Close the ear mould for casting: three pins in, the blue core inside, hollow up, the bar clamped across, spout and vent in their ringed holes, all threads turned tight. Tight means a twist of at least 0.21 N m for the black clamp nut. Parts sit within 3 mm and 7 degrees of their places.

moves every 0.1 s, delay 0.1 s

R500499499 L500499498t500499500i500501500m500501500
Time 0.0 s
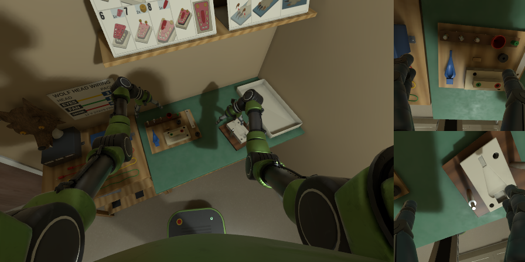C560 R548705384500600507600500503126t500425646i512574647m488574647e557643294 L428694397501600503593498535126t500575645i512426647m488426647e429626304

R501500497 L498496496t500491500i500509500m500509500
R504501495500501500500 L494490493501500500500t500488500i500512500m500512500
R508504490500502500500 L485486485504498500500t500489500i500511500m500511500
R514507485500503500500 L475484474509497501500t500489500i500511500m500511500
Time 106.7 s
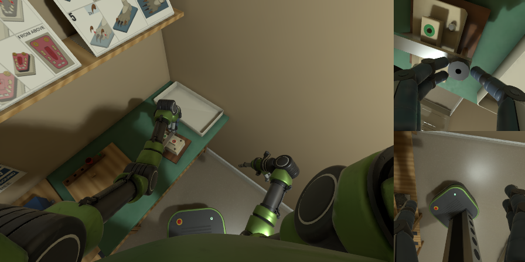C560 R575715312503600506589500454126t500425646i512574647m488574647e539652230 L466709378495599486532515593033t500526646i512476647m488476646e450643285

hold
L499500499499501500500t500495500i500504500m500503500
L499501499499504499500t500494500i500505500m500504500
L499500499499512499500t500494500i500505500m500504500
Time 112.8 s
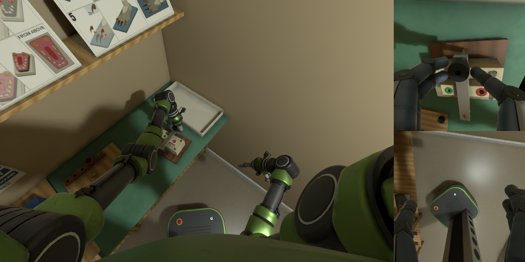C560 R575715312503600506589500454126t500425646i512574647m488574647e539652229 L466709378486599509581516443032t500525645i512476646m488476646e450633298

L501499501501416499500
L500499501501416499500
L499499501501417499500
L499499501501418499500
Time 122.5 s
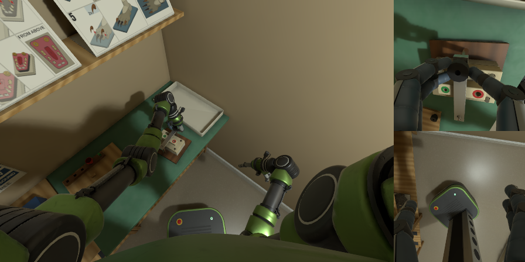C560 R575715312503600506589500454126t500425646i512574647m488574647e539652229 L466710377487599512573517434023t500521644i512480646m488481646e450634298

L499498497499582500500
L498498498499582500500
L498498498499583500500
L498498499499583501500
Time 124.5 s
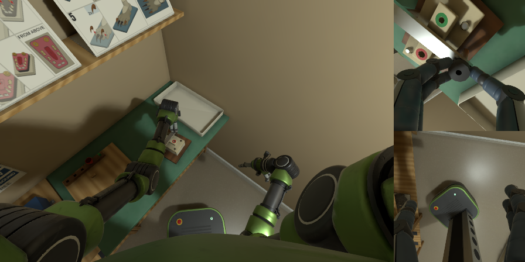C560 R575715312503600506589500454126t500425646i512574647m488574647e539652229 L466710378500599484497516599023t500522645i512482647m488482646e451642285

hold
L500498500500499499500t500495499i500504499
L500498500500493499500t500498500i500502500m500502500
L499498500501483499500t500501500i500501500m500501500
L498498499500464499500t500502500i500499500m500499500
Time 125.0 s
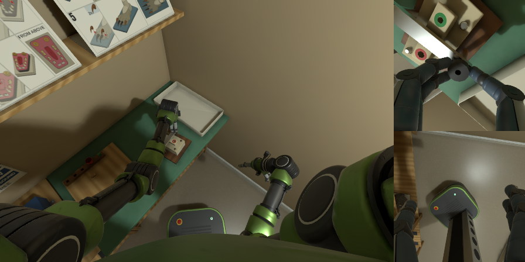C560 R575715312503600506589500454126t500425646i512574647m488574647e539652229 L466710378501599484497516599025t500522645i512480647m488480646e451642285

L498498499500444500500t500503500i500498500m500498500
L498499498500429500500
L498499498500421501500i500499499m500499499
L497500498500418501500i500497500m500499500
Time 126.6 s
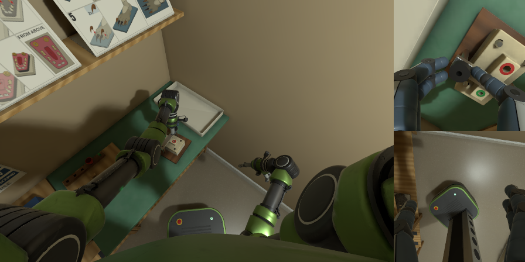C560 R575715312503600506589500454126t500425646i512574647m488574647e539652229 L466709377500599517502517401033t500526645i512476647m488476646e453629303

L501499499499417499500
L501499500499417499500
L501499500499417499500
L501499501500418499500
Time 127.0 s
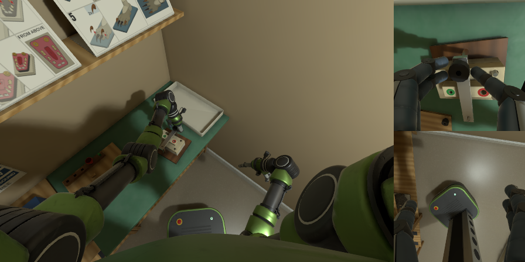C560 R575715312503600506589500454126t500425646i512574647m488574647e539652229 L466709378487599510578516439033t500526645i512476647m488476646e450633299

L501499501500418499500
L500499500501418499500
L499499500501417499500
L499499501501417499500
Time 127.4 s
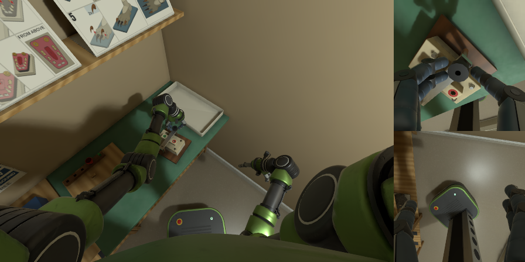C560 R575715312503600506589500454126t500425646i512574647m488574647e539652229 L466709378484599496596517521033t500526645i512476647m488476646e449639292

L499499501501420499500
L500499501502440499500
L501499501502464499500
hold
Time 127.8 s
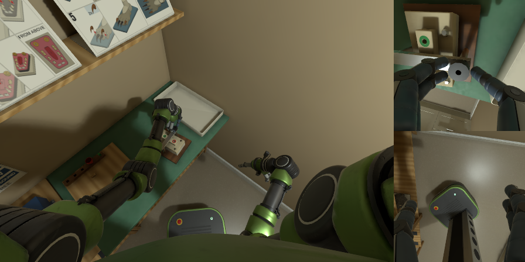C560 R575715312503600506589500454126t500425646i512574647m488574647e539652230 L466709378493599485548516586033t500526645i512476647m488476646e449642286

hold
hold
hold
L499500498500501501500t500497500i500504499m500502500
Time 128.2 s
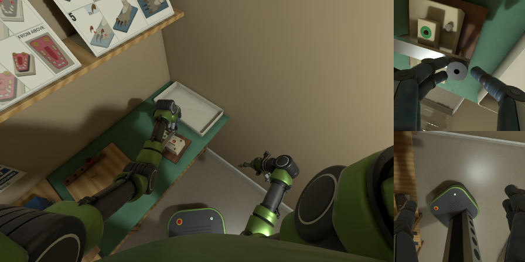C560 R575715312503600506589500454126t500425646i512574647m488574647e539652230 L466709379495599486536515592033t500526645i512476647m488476646e450643285

L499501497499504502500t500495500i500506499m500504500
L499501497499512502500
L500500497499523501500t500495500i500501500m500504500
L500500497499541500500t500501500i500499500m500504500
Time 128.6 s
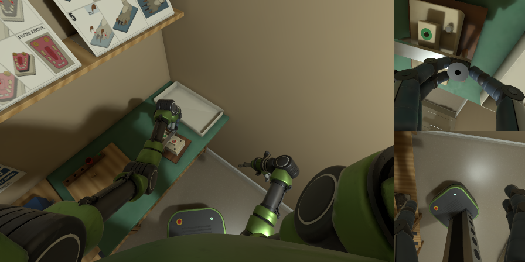C560 R575715312503600506589500454126t500425646i512574647m488574647e539652230 L466710378493599486542516589026t500522646i512479646m488479646e450642285

L501500497500558500500t500498499i500501500m500500501
L501499496500570499500t500493498i500505499m500502499
L501499497500576499500t500488496i500508498m500504498
L501499496499578499500t500487496i500508498m500506498
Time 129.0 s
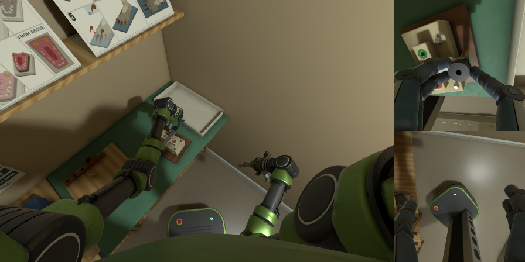C560 R575715312503600506589500454126t500425646i512574647m488574647e539652229 L466710378485598492584517551025t500523646i512480646m488481646e449641287

L501499496499579499500i500507498
L500498496499579499500
L499498496499579499500
L498498496498579499500
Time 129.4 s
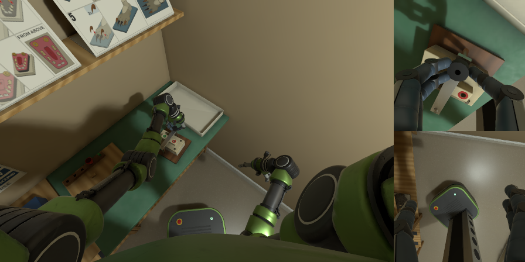C560 R575715312503600506589500454126t500425646i512574647m488574647e539652229 L466710377483598505594518471024t500521645i512480647m488481646e449637294

L498498496498579499500
L498498497498579499500
L498498497498579500500
L497498498499579500500
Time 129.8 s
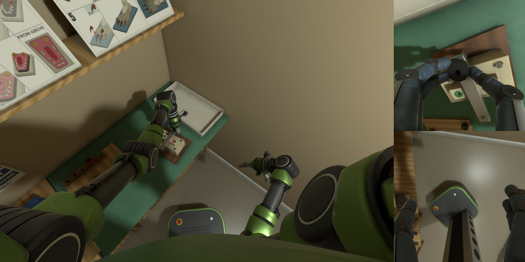C560 R574715312503600506589500454126t500425646i512574647m488574647e539652229 L466710377493599515540517410024t500521645i512480647m488480646e451631300

L497498498499579500500
L497498498499579500500
L497498499499579501500
L498498499499579501500
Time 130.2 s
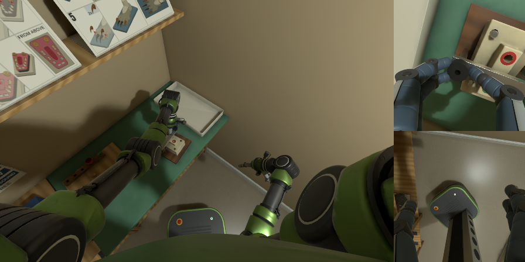C560 R575715312503600506589500454126t500425646i512574647m488574647e539652229 L465710377507599515460517410024t500521645i512480647m488480646e454629302

L498498500499579501500
L498498500499579501500
L499498500499579501500
L499498500500579501500
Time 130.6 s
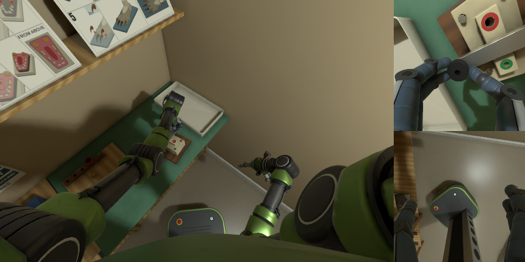C560 R575715312503600506589500454126t500425646i512574647m488574647e539652229 L465710377516599504406516470024t500521645i512480647m488480646e455633298

L500498500500575501500
L500498500501556501500t500490497i500509497m500506498
L500498498501533501500
hold
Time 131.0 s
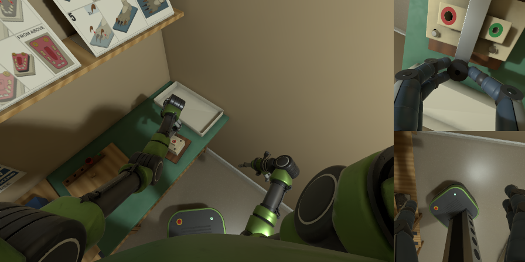C560 R575715312503600506589500454126t500425646i512574647m488574647e539652229 L465710378513599492410515540023t500520645i512480647m488480646e455638292

hold
hold
L499499498
Lt500489496i500511496m500509497
L500500498501502498500t500482492i500517493m500515494
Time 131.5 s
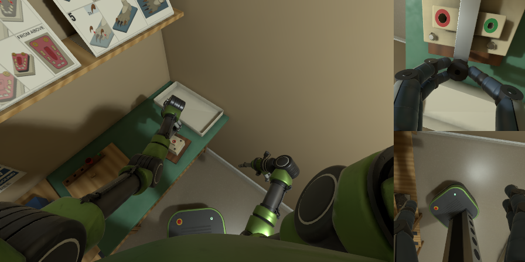C560 R574715312503600506589500454126t500425646i512574647m488574647e539652229 L465709378512599492413514547023t500520645i512480647m488480646e454639290

L500500498501504497500t500479491i500519493m500517494
L500500498501510497500m500517493
L500499499500515498500
L500499499500514499500
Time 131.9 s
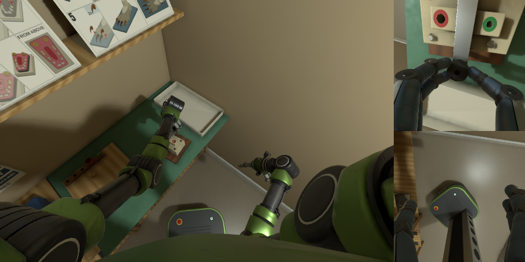C560 R574715312503600506589500454126t500425646i512574647m488574647e539652229 L465710378513599492416515552022t500519644i512480646m488480646e454639290

L500499498500509499500i500519493
hold
L500499498
hold
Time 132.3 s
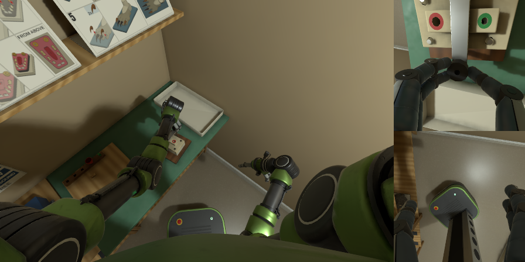C560 R574715312503600506589500454126t500425646i512574647m488574647e539652229 L465710378512599491421515559022t500519644i512480646m488480646e453640289

hold
Lt500490496i500510497m500509497
Lt500501500i500501500m500501500
Lt500501500i500499500m500499500
Lt500502500i500497500m500497500
Lt500503500i500497500m500496500
Lt500507500i500493500m500493500
Lt500507501m500494500
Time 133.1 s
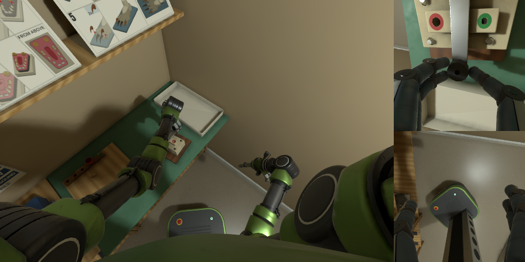C560 R575715312503600506589500454126t500425646i512574647m488574647e539652229 L465710378513599491421516560029t500523645i512477647m488477647e453640289

hold
hold
hold
L500495499
L500487499
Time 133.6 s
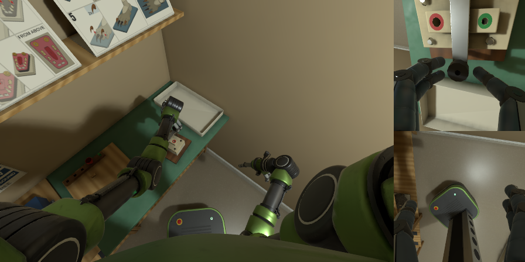C560 R575715312503600506589500454126t500425646i512574647m488574647e539652229 L465710378513599491422516560041t500529646i512471647m488471647e453640289

L495478495503498499500
L487471489507493499500
L479472482514486497500
L474479476522478495500
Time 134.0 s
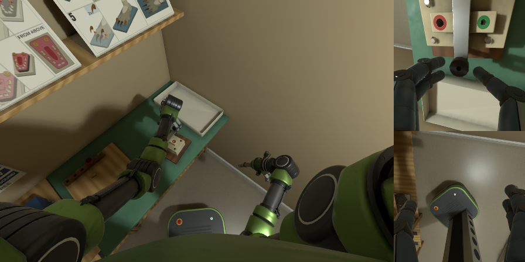C560 R575715312503600506589500454126t500425646i512574647m488574647e539652229 L464705377514599493421515559042t500529646i512471647m488471647e452642286

L472488474526472492500
L472494474527467489500
L474497476525463487500
L476499478523461484500
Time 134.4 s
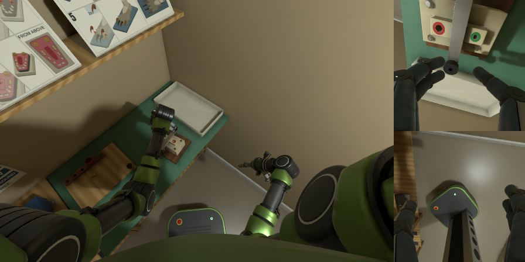C560 R575715312503600506589500454126t500425646i512574647m488574647e539652230 L457699371519596521408509539042t500529646i512471647m488471647e447651267

L478500480519460483500
L478501481515460481500
L477501481510459479500
L477502481506458478500
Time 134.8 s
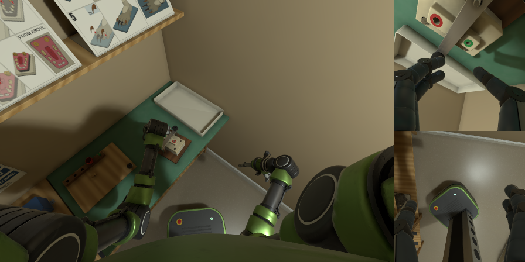C560 R575715312503600506589500454126t500425646i512574647m488574647e539652230 L450699366520584550402522502042t500529646i512471647m488471647e444654252

L477502481501458477500
L477503481498458477500
L478503481496459477500
L478503482495459478500
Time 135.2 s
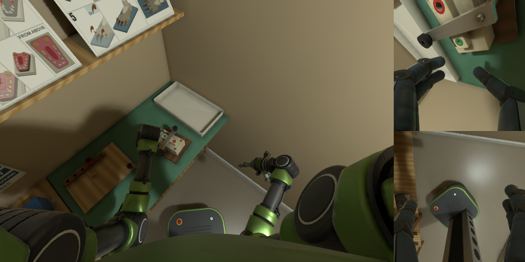C560 R575715312503600506589500454126t500425646i512574647m488574647e540652230 L442700361514578561419544462042t500529646i512471647m488471647e443655247

L478503482495458478500
L478503482496458479500
L478503481497457479500
L478504481498457479500
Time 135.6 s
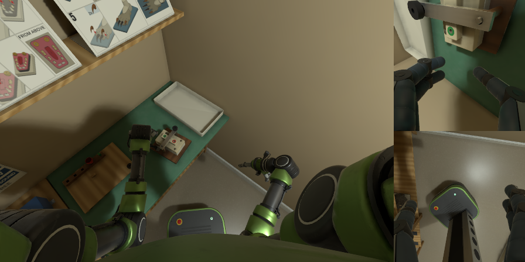C560 R575715312503600506589500454126t500425646i512574647m488574647e540652230 L435701355505578562456557431042t500529646i512471647m488471647e442655247

L478504481499457479500
L479505482500457479500
L479506482501457480500
L479506482502457480500
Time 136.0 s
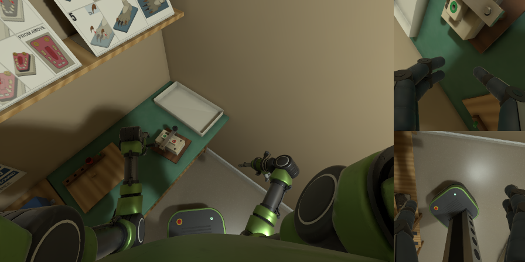C560 R575715312503600506589500454126t500425646i512574647m488574647e540652230 L428702350494579560505561421042t500529646i512471647m488471647e442655245

L478506482504457480500
L478507481505457481500
L478507482506457481500
L479508482506457481500
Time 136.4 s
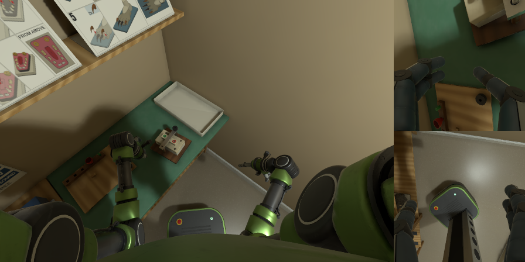C560 R575715312503600506589500454126t500425646i512574647m488574647e540652230 L421704344483580558552557436042t500529646i512471647m488471647e442655240

L479508483504457480500
L479509483502457480500
L480509484499457480500
L480510485495457480500
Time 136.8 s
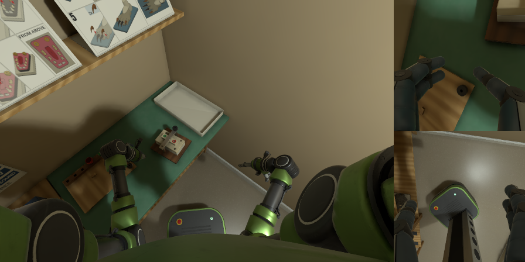C560 R575715312503600506589500454126t500425646i512574647m488574647e540652230 L414707339475582551585544471042t500529646i512471647m488471647e444655235

L481511486492458481500
L480511486488458481500
L480514486485459482500
L479517486481461483500
